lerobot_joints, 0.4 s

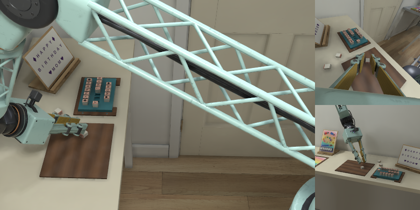R joints 19 66 89 -52 61 -27, 666 -469 65, -49 -56 -67, -75 66 1, 25. Torso joints 244. Base. Camera 406 424 1035, 1 -71 -70, -100 -2 1
{"j1.pos": 19.3, "j2.pos": 65.7, "j3.pos": 89.3, "j4.pos": -52.1, "j5.pos": 60.9, "j6.pos": -27.2, "grip.pos": 14, "t1.pos": 243.6, "forward.pos": 0.0, "left.pos": 0.0, "turn_left.pos": 0.0}

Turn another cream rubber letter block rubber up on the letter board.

{"j1.pos": 17.1, "j2.pos": 67.9, "j3.pos": 90.4, "j4.pos": -58.6, "j5.pos": 64.3, "j6.pos": -22.7, "grip.pos": 14, "t1.pos": 243.7, "forward.pos": -0.1, "left.pos": 0.0, "turn_left.pos": 0.0}
